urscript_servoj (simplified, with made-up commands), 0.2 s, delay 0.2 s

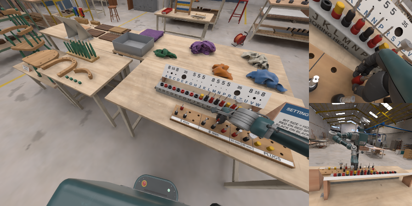R joints 72 71 -98 114 34 -56 78, 510 -293 45, 0 -1 -100, 97 -23 0, 11, tips 15 31 124, 25 56 126, 6 58 125, -10 41 57, -21 41 52. Torso joints 740. Base. Camera 126 11 614, 60 13 -79, 22 -98 0
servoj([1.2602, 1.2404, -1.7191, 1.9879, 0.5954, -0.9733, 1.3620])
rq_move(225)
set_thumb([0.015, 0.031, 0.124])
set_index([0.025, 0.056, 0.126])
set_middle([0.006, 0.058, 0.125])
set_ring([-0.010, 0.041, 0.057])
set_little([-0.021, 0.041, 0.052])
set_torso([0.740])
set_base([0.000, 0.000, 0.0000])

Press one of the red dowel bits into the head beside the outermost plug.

servoj([1.3303, 1.2980, -1.6714, 2.0097, 0.7235, -1.0031, 1.2399])
rq_move(255)
set_thumb([0.018, 0.048, 0.118])
set_index([0.022, 0.046, 0.122])
set_middle([0.006, 0.051, 0.122])
set_ring([-0.011, 0.042, 0.056])
set_base([0.000, 0.000, -0.0003])
